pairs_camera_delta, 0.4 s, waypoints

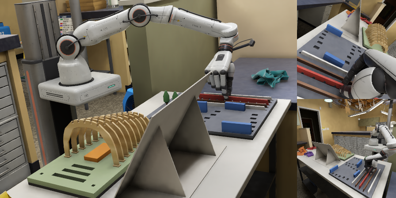R 346 -18 1661, 17 96 21, -59 26 -76, 0, tips 21 56 177, 23 78 178, 9 62 92, -14 58 82, -30 58 74. Base. Camera 575, -10 -95 -31

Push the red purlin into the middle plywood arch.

position x=-45 y=-40 z=-47 rotation rx=-0.6 ry=-10.9 rz=-1.6 thumb thumb_x=+1 thumb_y=+10 thumb_z=-3 index index_x=+2 index_y=-9 index_z=-3 middle middle_x=+0 middle_y=+2 middle_z=-4 ring ring_x=-1 ring_y=+3 ring_z=-3 little little_x=-1 little_y=+2 little_z=-2 | base forward=+0 left=+0 turn_left=+0.0
